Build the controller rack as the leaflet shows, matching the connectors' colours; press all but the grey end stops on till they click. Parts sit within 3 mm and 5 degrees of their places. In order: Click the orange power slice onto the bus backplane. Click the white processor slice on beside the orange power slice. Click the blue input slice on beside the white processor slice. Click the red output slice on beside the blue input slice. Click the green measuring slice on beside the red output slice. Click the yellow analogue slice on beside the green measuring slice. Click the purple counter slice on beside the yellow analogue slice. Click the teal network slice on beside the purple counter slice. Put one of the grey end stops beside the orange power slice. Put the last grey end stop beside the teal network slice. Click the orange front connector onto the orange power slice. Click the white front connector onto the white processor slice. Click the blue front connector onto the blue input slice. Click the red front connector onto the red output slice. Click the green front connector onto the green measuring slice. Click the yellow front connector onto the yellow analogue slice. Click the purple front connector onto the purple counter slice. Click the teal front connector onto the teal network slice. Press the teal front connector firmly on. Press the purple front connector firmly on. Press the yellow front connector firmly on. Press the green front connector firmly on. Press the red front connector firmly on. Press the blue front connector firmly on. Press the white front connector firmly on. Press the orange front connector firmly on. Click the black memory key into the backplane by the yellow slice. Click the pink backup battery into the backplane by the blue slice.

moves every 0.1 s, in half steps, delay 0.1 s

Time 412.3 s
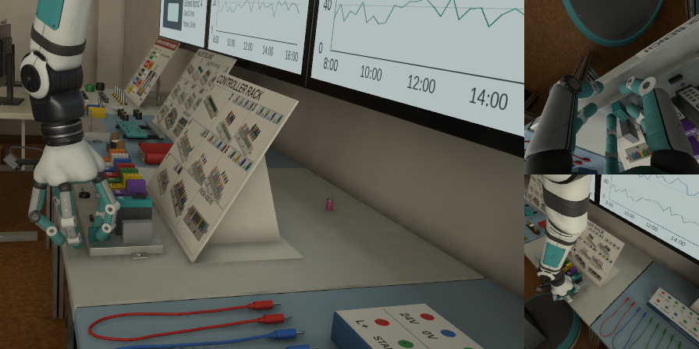C514 R436589488518598507591481538049t500467646i530490646m519526646r481526646l470490646e445432456

Rt500504499i493502498m496495498r504495498l506502498
Rt500501500i501500500m500500501r500500501l500500501
Rt500503499i497501499m498498499r502497499l503501499
Rt500499502i504499502m502502502r498502502l497499502
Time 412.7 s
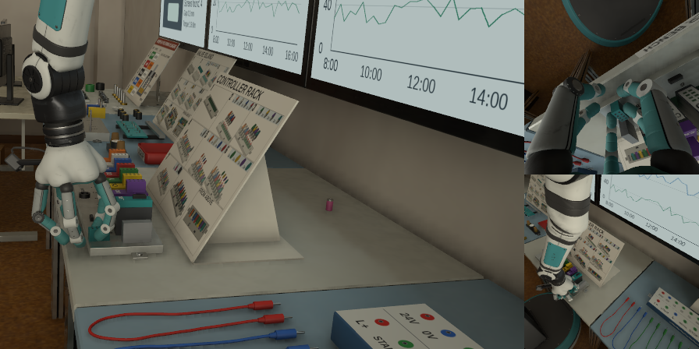C514 R437589488518598507591481538039t500471645i525492645m516522645r484522645l474492645e446432457

Rt500500501
R502498502
Rt500502500i499500500m499499500r501499500l501500500
Rt500506500i495502500m497496500r504496500l505502500
hold
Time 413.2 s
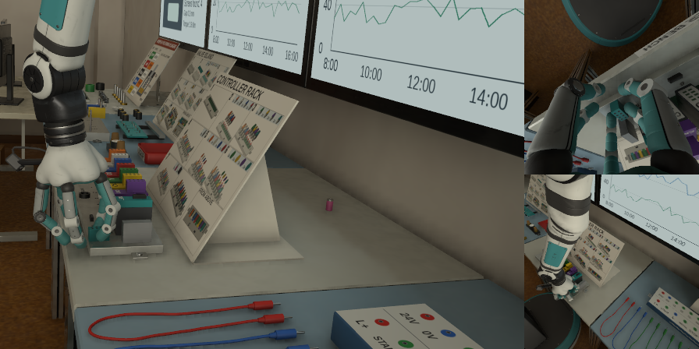C514 R437589488518598507591481538042t500471647i528491647m517523647r483523647l472491647e446432457

Ri495502500m497496500r503496500l505502500
Rt500502499i497501499m498498499r502497499l503501499
Ri499500499r502498498l502500498
Rt500501500i499500500m498499500r502499499l501500500
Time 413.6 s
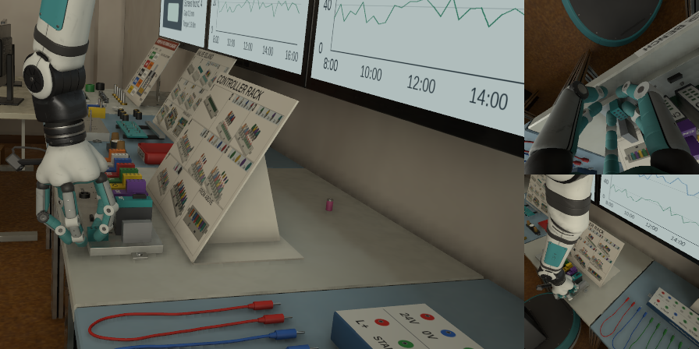C514 R437589488518598507591481538032t500477647i523493647m515520647r485519647l477493647e446432457

Rm498499500
R500498502m497499500
R500492502r502499500
R500486500m497499499
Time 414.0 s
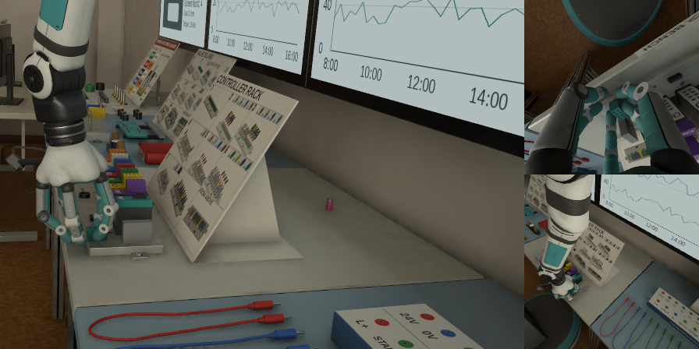C514 R437589488518598507591481538031t500477647i522493646m515519647r485519647l478493647e447432457

R500476500m497499499r503499500
R500470500
R498480502m496499499
Rr504499499
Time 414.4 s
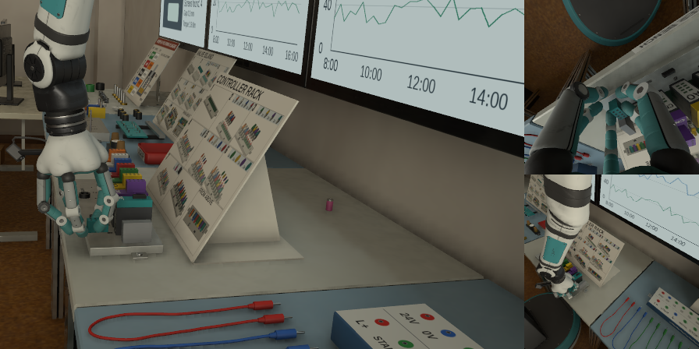C514 R437584488518598507591481538030t500478647i522493647m515519647r485518647l478493647e447427457

R500498502
hold
Rm496499499
Rr504500498
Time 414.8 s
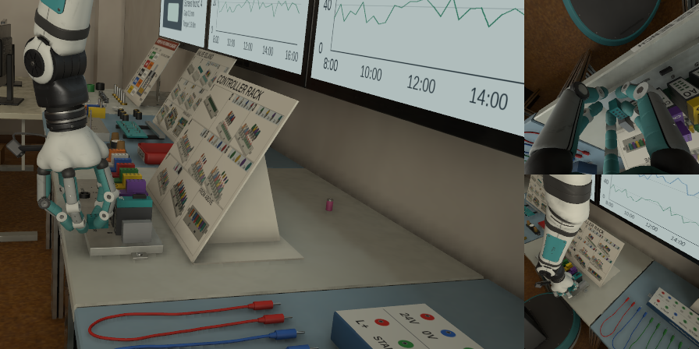C514 R437584488518598507591481538030t500478647i522493647m514518647r486518647l478493647e447426457

hold
Rr505500498
Rm495500499
hold
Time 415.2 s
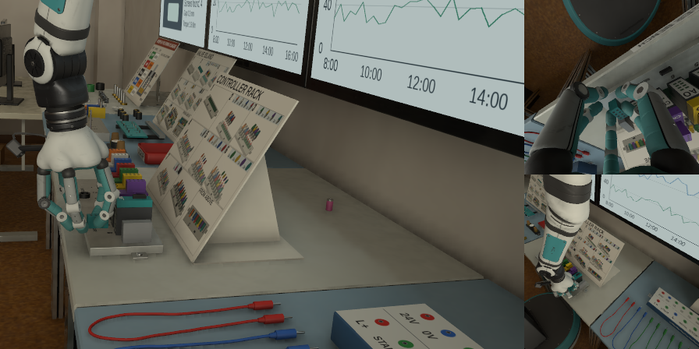C514 R437584488518598507591481538030t500478647i522493647m514518647r486518647l478493647e447426457

R500498500
R504488492500498500500m495499498
R508478482500496502500r505500499
R518480468496492506500
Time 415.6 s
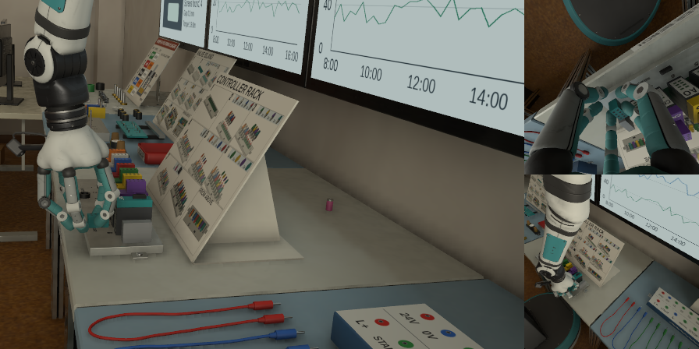C514 R438583488518598507590481539030t500478647i522493647m514518647r486518647l478493647e447425457

R531488456494488508500m495500498r506500499
R537496450494488510500
R537502450494488512500
R537508450494488510500m494500499r506499498
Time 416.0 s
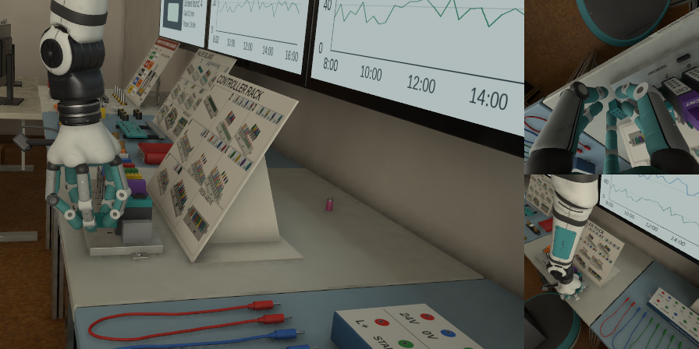C514 R443580479511599505588488546030t500478647i522493647m514518646r486519647l478493647e449418460

R535514452496488508500
R533520456498488506500
R528524462498490504500r506498498
R518524474500492502500
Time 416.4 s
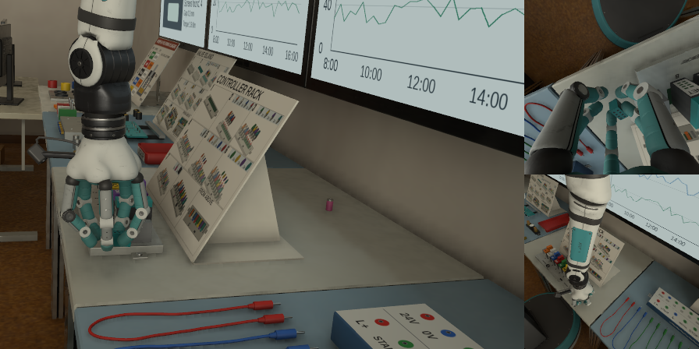C514 R451583468505600503584495554030t500478647i522493647m514519647r486519647l478493647e452419462

R508520486m493499498
R502510494
R500502500
hold
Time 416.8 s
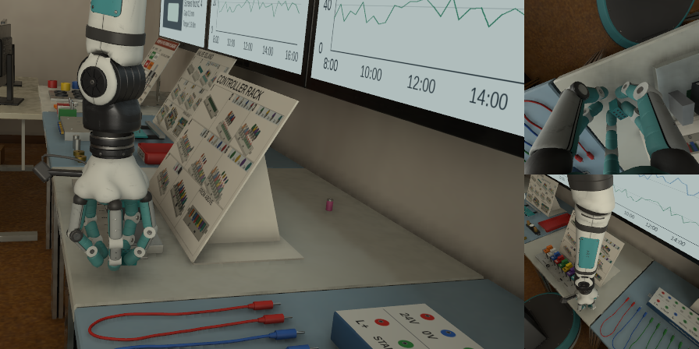C514 R454588464503600503582495557030t500478647i522493647m514519647r486519647l478493647e452423462

Rm493498498r507498498
hold
hold
hold
R498502504500514500500
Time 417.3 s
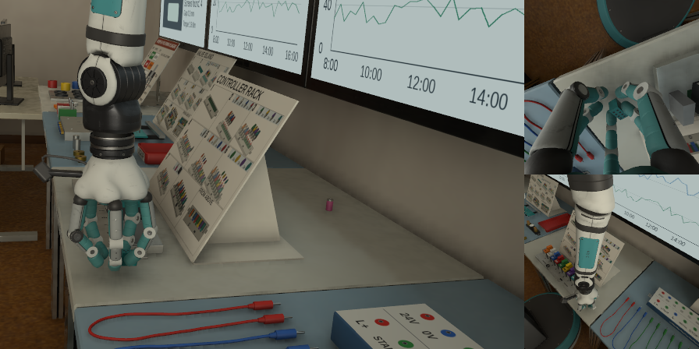C514 R454588464504600503582495557030t500478647i522493647m514518647r486519647l478493647e452423462

R496504506500526500500
R496506508500532500500m493499497
R496506508500532500500r507498497
R498508506498528500500
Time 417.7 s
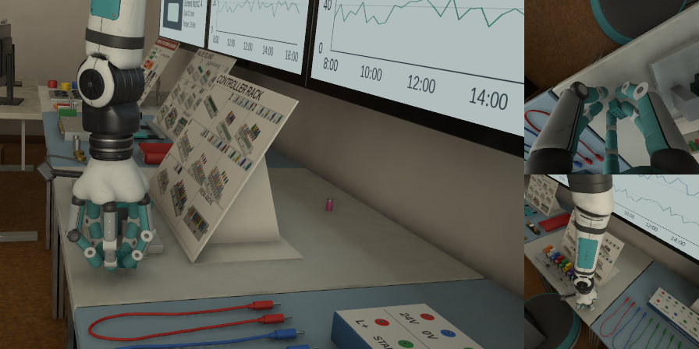C514 R454589465504600502590495543030t500478647i522493647m514518647r486518647l478493647e452425462

R498508504498522500500
R498506504500514500500m492499498
R498504504500508500500
R498504502
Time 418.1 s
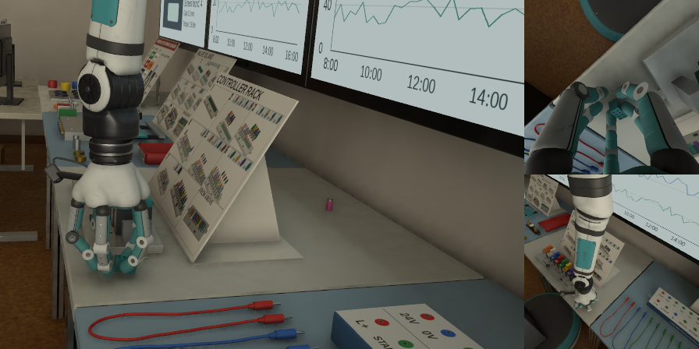C514 R454591466504600501596496527029t500478647i522493647m514518646r486518646l478493647e453426462

R498504502r508499498
hold
hold
Rr508500498
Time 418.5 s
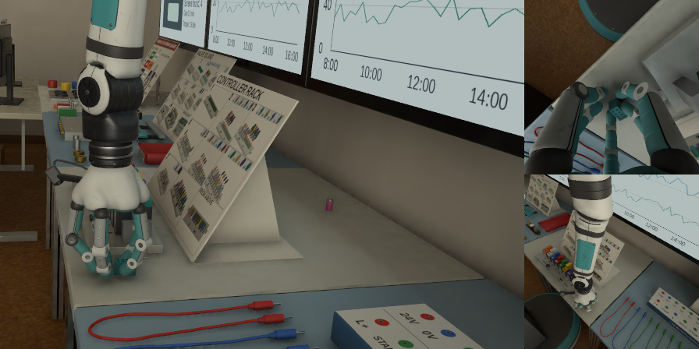C514 R453592466504600501597496526029t500478647i522493647m514518646r486518646l478493647e453427463

hold
Rt500498500i501500500m493501498r507501498l499500500
R498498500t500497500i502499500m494502498r507502498l498499500
R496500500t500498500i501500500l499500500
R494500500t500496500i504499500m496504499r505504498l496499500
R494500500t500499500i502499500m495502499r505503498l498499500
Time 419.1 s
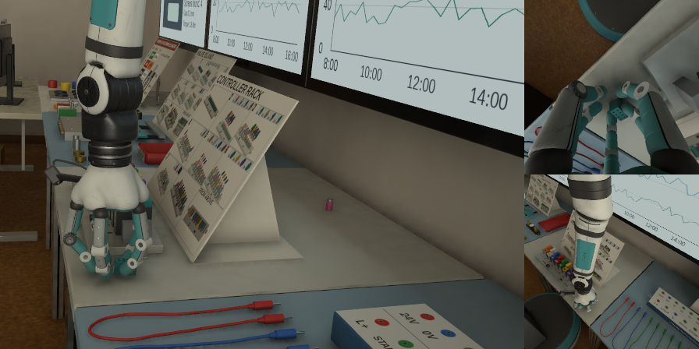C514 R453592466504600501597496526032t500475647i523492646m514520646r486519646l477493647e453427462

R494498500t500496500i505498500m497505499r503505498l495498500
R494498500t500499500i502499500m496502499r503503499l498499500
Rt500496500i504499500m499505499r501505499l496499500
R496500500t500498500i501500500m499502499r501502499l499500500
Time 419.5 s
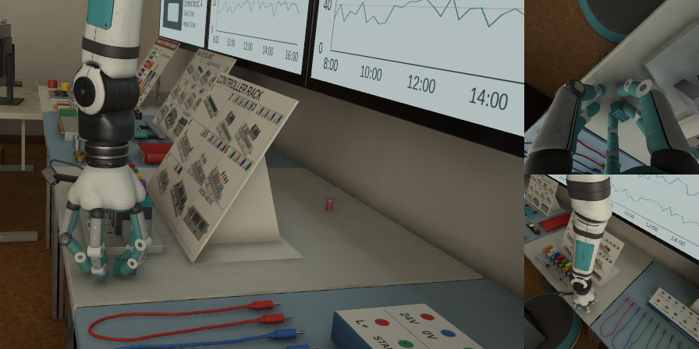C514 R452592465504600501597496526040t500472647i527491646m514524646r486524646l473491647e452427462

R494500500t500495500i504499500m502505499r499504499l496499500
R494498500t500495500i505498500m503505499r497505500l495498500
Rm504505500r496505500
Ri503499500m504502501r496502501l497499500
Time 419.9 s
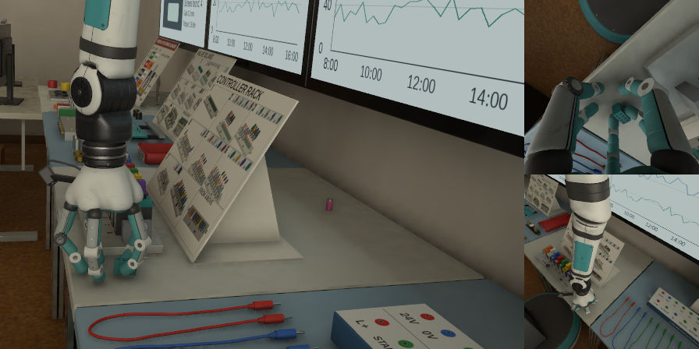C514 R451592465504600501597496526049t500468647i530490646m516528645r484528645l470490647e451428461

Rm503499501r497498501
Rm502498501
hold
hold
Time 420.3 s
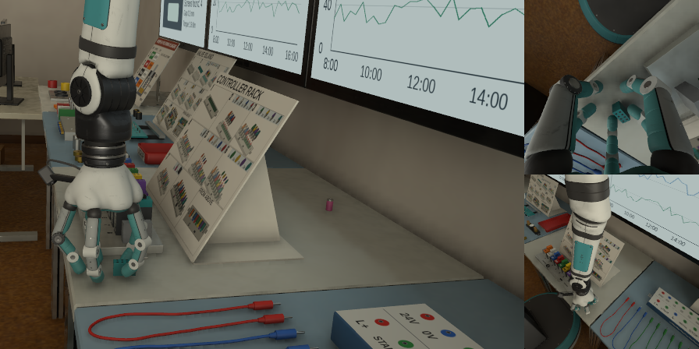C514 R451592465504600501597496526054t500465647i533489646m520529646r480529646l467489647e451427461

R494484500m500499500
R490468498t500502500i499501500m500498500r500499500l502501500
R490466498500494500500t500501500i499500500m499498500l501500500
R494474500500486500500t500506498i492503497m495493497r504494498l508503497
